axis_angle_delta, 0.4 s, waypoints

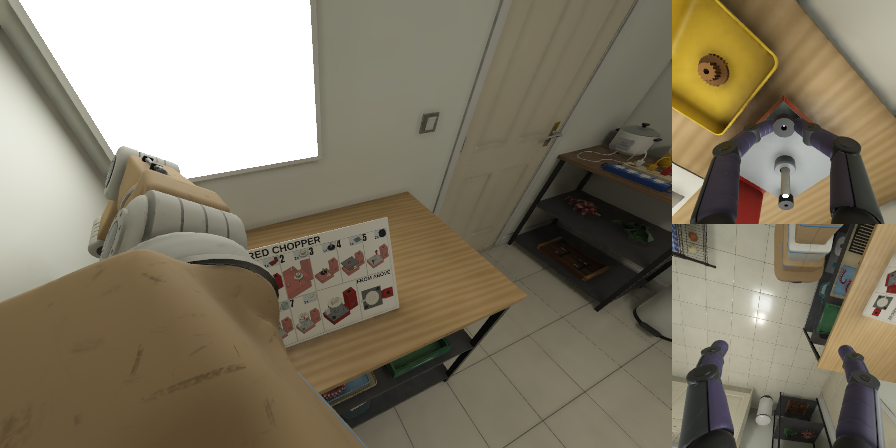R 408 -137 559, 0 0 -100, 0 100 0, 126, tips 0 -74 146, 0 74 147. L -133 665 58, 0 0 -100, -54 84 0, 19, tips 0 18 146, 0 -17 146. Base. Head 57 40. Camera 58 75 721, 41 64 -65, 84 -54 0

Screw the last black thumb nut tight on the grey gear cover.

right position: 0.0 0.1 0.1; rotation: 0.73 -0.69 -0.01 0.1
left position: 0.0 0.1 0.0; rotation: 0.01 0.00 -1.00 54.5; gripper: 0.5; thumb: 0.0 -1.2 -0.4; index: 0.0 1.9 -0.8
base: -0.1 0.0 0.0
